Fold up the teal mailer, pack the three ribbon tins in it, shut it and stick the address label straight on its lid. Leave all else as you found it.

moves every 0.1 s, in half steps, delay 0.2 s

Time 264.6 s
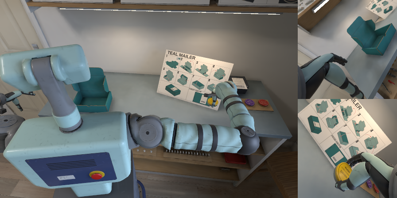C545 R589674420500600500524500597052t513507604i518572605m503572605e575621325 L332663410512595529464532412081t512511603i518411604m503410605e311595314

Re500522500
Re499538497
R477496504500498500500e497544503
R439500516500494500500e499526508
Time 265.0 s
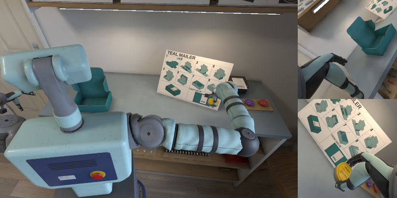C545 R590674419500600500524500597052t513507604i518572605m503572605e575623324 L333663410512595529464532412081t512511603i518411604m503410605e311595314

R409500526500492500500
R396500528500490500500
R396500528500490500500
R398500528499490502500
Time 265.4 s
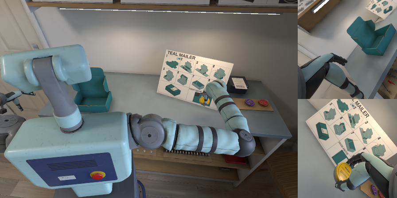C545 R572675424501600500519500598052t513507604i518572605m503572605e576627328 L333663410512595529464532412081t512511603i518411604m503410605e311595314

R396500528501490503500
R397500530501490503500
R396500532499490502500e495456577
R399498531500492500500e493474576
